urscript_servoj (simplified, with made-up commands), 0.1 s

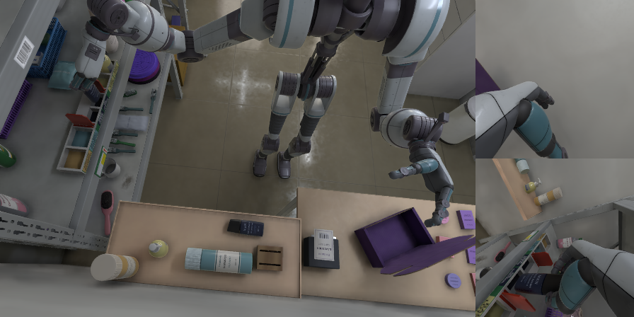R joints -14 40 79 122 45 -94 -48, 206 -844 270, -4 -64 -77, 100 -5 -1, 37, tips 21 28 153, 29 87 155, 5 84 154. L joints 14 18 -4 144 13 -52 108, 570 136 379, 61 -78 15, -79 -61 4, 119, tips 21 13 152, 30 -130 154, 6 -130 154. Torso joints 569. Base. Camera 760 -348 1045, -37 4 -93, -5 100 6
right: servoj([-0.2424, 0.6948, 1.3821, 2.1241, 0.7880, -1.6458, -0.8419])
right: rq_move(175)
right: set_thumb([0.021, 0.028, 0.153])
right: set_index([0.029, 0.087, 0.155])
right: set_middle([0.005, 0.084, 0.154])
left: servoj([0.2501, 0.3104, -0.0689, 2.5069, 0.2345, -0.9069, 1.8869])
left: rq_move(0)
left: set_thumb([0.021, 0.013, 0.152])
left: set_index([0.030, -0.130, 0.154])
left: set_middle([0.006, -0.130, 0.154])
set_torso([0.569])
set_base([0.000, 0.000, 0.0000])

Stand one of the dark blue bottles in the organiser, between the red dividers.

right: servoj([-0.2422, 0.6914, 1.3770, 2.1220, 0.7845, -1.6394, -0.8432])
right: rq_move(207)
right: set_thumb([0.024, 0.059, 0.143])
right: set_index([0.029, 0.065, 0.149])
right: set_middle([0.006, 0.075, 0.151])
